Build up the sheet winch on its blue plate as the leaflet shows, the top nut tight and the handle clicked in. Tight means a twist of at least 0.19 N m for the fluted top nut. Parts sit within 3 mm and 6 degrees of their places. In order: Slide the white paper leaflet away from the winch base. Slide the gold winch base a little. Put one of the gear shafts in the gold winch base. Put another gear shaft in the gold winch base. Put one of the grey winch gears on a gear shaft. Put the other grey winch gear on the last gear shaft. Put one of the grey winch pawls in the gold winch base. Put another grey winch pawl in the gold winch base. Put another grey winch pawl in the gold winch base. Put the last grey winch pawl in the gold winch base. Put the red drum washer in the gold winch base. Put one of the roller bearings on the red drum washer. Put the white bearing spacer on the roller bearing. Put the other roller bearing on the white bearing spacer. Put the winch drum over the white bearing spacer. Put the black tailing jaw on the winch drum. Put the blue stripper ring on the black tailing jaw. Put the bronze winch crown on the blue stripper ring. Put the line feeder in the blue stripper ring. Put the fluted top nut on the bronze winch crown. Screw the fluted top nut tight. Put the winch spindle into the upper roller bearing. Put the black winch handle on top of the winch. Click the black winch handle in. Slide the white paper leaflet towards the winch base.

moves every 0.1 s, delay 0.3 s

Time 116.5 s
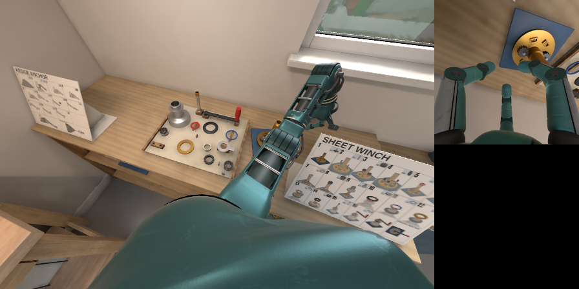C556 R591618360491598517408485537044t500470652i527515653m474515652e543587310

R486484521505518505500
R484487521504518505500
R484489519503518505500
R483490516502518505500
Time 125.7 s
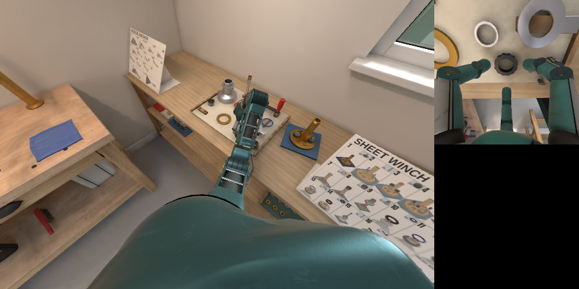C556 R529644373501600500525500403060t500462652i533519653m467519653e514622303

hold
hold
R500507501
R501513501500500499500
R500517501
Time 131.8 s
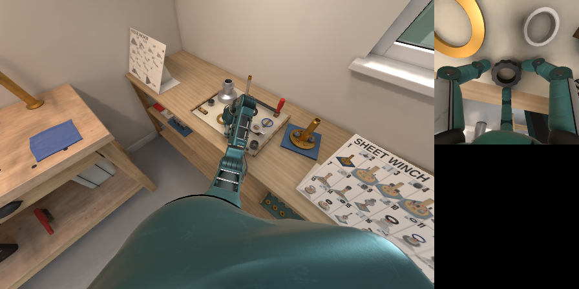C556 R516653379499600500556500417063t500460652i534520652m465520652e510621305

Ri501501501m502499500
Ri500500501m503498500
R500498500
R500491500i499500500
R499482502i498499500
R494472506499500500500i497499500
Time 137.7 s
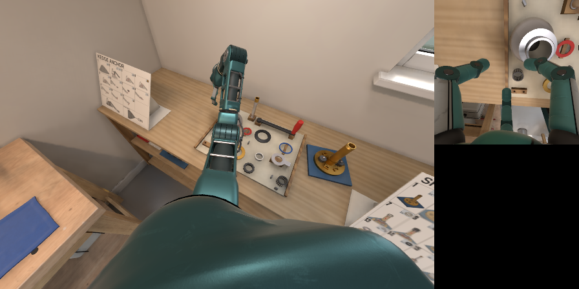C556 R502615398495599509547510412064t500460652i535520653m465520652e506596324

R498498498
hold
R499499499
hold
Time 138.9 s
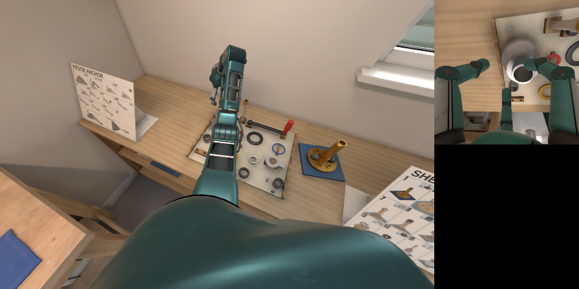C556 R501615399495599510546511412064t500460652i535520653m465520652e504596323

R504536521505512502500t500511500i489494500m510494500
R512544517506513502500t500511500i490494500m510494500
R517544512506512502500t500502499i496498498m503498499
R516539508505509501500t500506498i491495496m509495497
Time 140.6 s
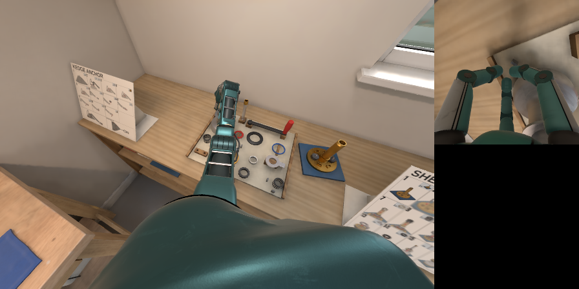C556 R506645413496597524517524404015t500483653i513508652m486508652e503605319

R502514501
R500511500
hold
hold
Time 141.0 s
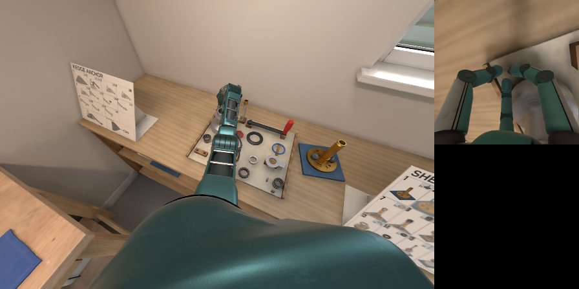C556 R508650414495597524519525405016t500483653i514508652m486508652e504605318

hold
hold
Rt500506499i496498500m504498500
hold
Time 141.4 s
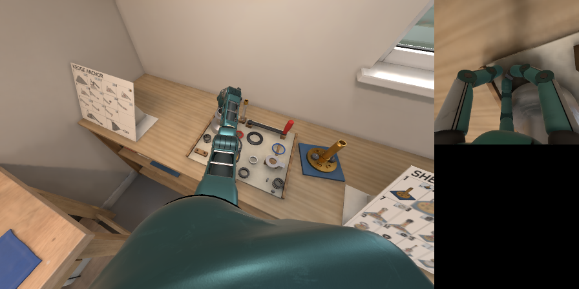C556 R508652414495597524519525405016t500483653i514508652m486508652e504605318

Rt500505500i496498500m505497500
Rt500504500i496498500m505497500
Rt500504500i496498500m505497500
Rt500501500i499499500m502499499
Rt500503498i495497497m506497496
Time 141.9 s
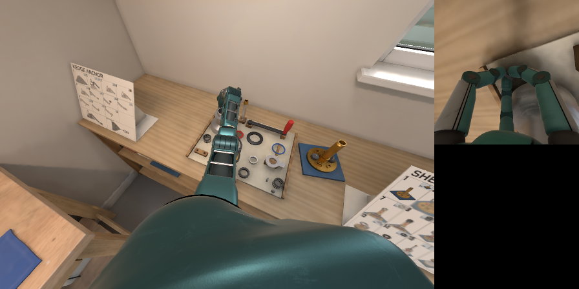C556 R508652414495597524519525405006t500490653i510506653m490506653e504605318

Rt500506496i490495494m510494493
Rt500508495i488493492m512493492
Rt500507496
hold
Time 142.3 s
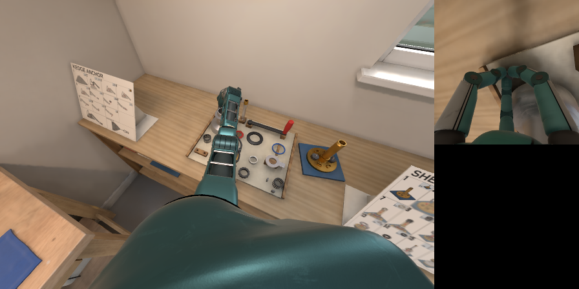C556 R508652414496597524519525405003t500492652i509505653m491505653e504605318

Rt500506497
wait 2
R500496500
R500493500
R500490500
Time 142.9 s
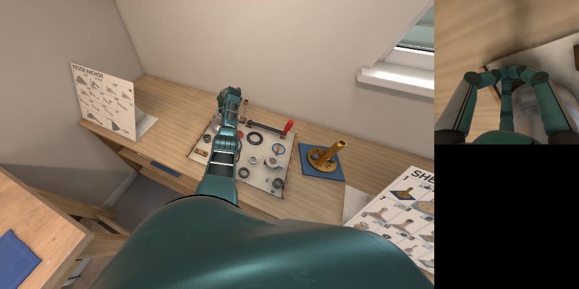C556 R508652414495597524519525405002t500492651i509505652m491505652e504605318

R500488500
R499482500500499500500
R496476499500498501500
R491466497501496501500
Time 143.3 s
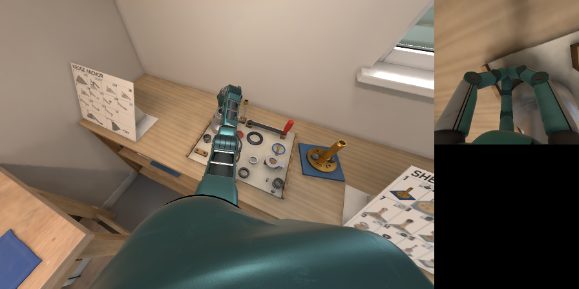C556 R508648414496597524519525405002t500492651i509505652m491505652e504605319

R487459494502494501500
R485454488502493501500
R484453481502492501500
R484456471502491502500
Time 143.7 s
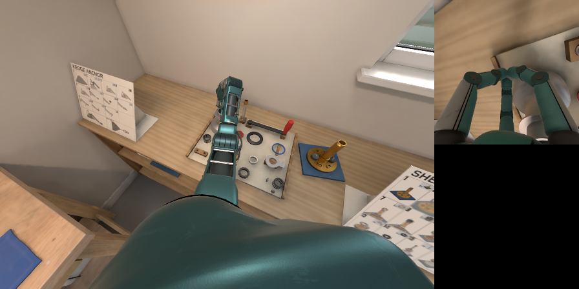C556 R505635413493596526523527406002t500492651i509505652m491505652e504604319

R486462463501490503500
R490473455500490503500
R494483449500491503500
R498498446499491502500
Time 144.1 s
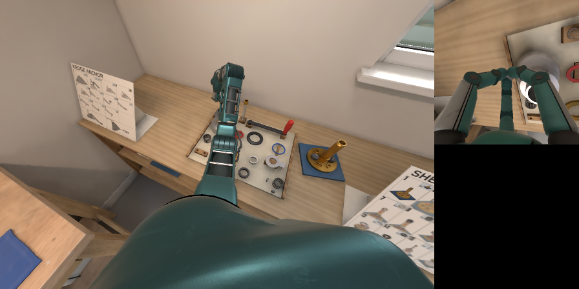C556 R499617402488595528534531411002t500492651i509505652m491505652e504607317

R501510446498492500500
R503525451497492499500
R504535457497493498500i488494493m512495493
R506543464496494497500i488494493m512495493
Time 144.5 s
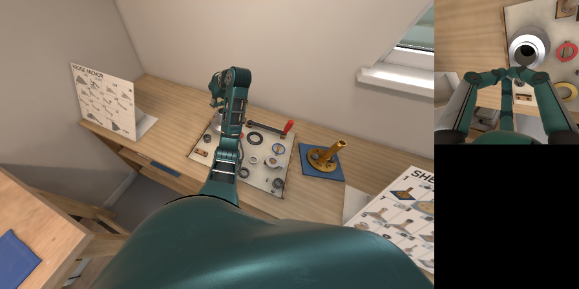C556 R497615381483595527544532416002t500492651i509505652m491505652e506617310

R506546469497495497500i488494493m512495493
R505544476497496498500i488494493m512495493
R504539481497497498500i488495493m512495493
R503531488i488495493m512495493
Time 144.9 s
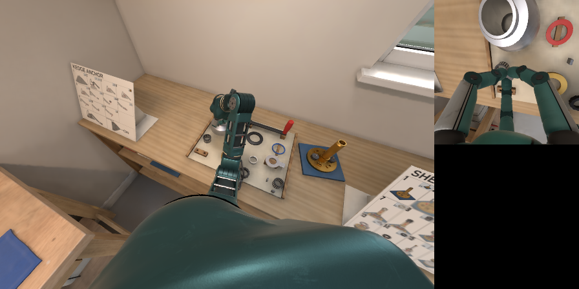C556 R499631365484596522552527419002t500492651i509505652m491505652e506630296

R502523493499499499500t500505498i488495493m512495494
R501512497i488495493m512495494
R500505499i488495493m512495493
Ri488495493m512495493
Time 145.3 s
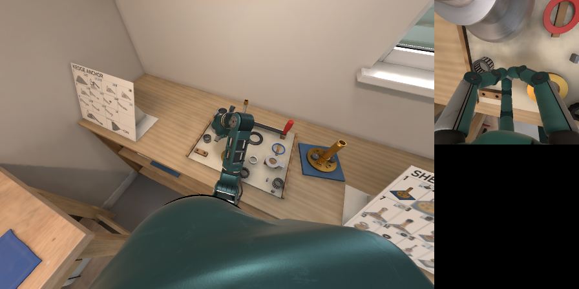C556 R501644360486597520555524420002t500492651i509505652m491505652e505636287

Ri488495493m512495493
R500500500i488495493m512495493
R500505500i488495493m512495493
R499511500i488495493m512495493
R499513500i488495493m512495493
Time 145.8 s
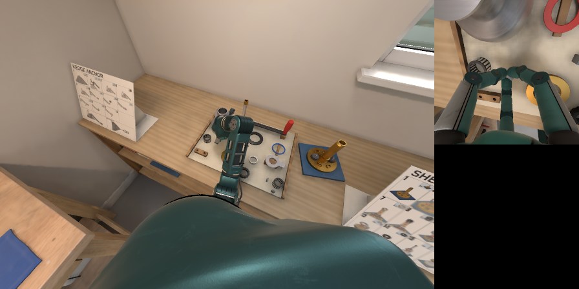C556 R501645359486597519555524420002t500492652i509505652m491505652e505637286

R499512499501500499500i488495493m512495493
R500509500i488495493m512495493
R500507500i488495493m512495493
Ri488495493m512495493
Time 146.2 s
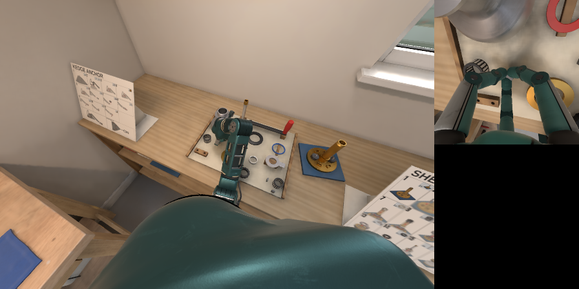C556 R500650359486597520555524420002t500492652i509505652m491505652e504638283

Ri488495493m512495493
R500500500i487495493m512495493
Ri487495493m512495493
Rt500504498i490496495m509497495
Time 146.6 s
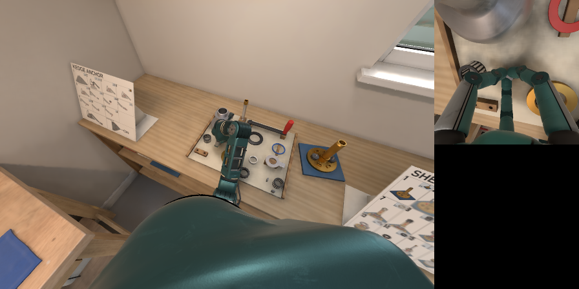C556 R500652359487597520555524420002t500492652i509505652m491505652e503639282

Rt500501499i497499498m503499498
Rt500499500i501500500m499500500
Rt500499500i501501500
Rt500498500i501501500m499501500
Rt500497500i502501500m498501500
Rt500494500i505503499m495503499
Rt500488501i509505500m491505500
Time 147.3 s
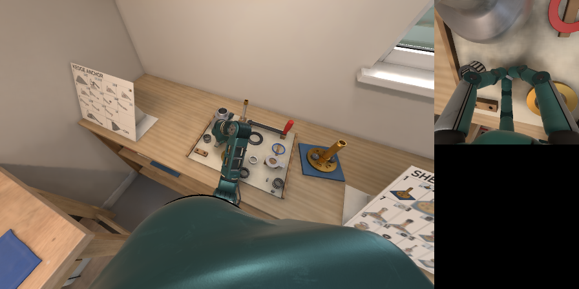C556 R500652359487597520555524420006t500491652i511506653m490506653e503639282

Rt500489500i508505500m491505500
hold
Rt500497500
hold
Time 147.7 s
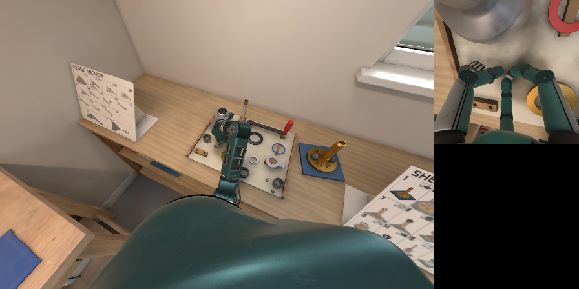C556 R500652359487597520555524420022t500481652i517510652m483510652e503639282

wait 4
R500498500
R500491500
R501484501
R504485502498499499500
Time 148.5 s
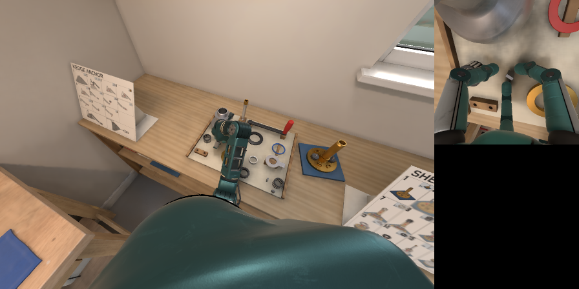C556 R500652359487597520555524420031t500476652i521512652m479512652e503639282

R508490503496498497500
R511497504495497496500
R512501504496496496500
R508502502
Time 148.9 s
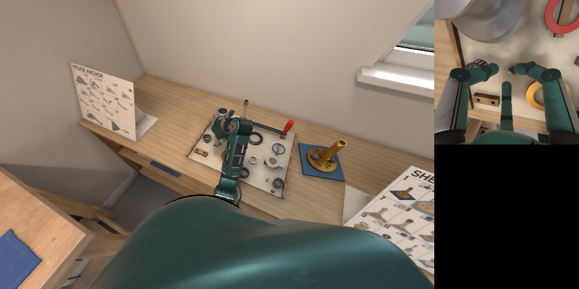C556 R501647360487597518556522420031t500476652i521512652m479512652e505636287

R503501501499499499500
hold
hold
hold
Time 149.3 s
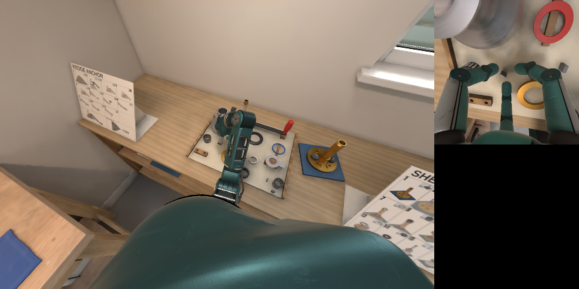C556 R505647361491599514560516422031t500476652i521512652m479512652e506634290

hold
R500497500
R500491500e500491500
R500482500e500482499
R500476500e500476500
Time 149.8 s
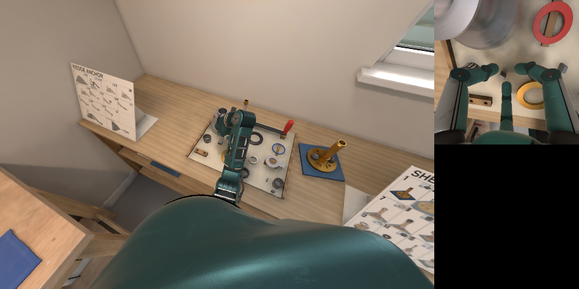C556 R505647361491599513560516422031t500476652i521512652m479512652e506634290

R500474499e500476502
R500474500e500477502
R500477500e500478500
R500484500e499480497
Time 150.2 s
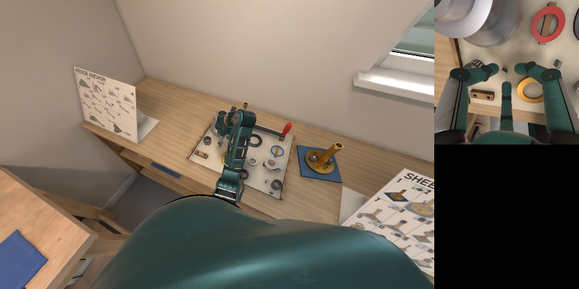C556 R505646361491599513560516422031t500476652i521512652m479512652e507632291

hold
hold
hold
hold
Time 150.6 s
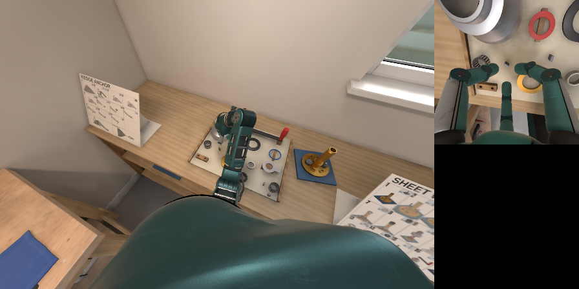C556 R505647361491599513560516422031t500476652i521512652m479512652e506634290

hold
B499500501
B496500506
B491500515
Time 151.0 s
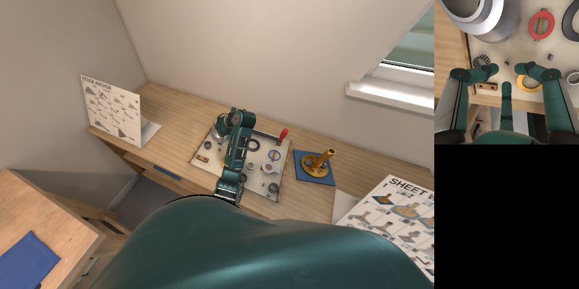C556 R505647361491599513560516422031t500476652i521512652m479512652e506634290

B484500524
R499499498 B477499531
B471499538
B465499544
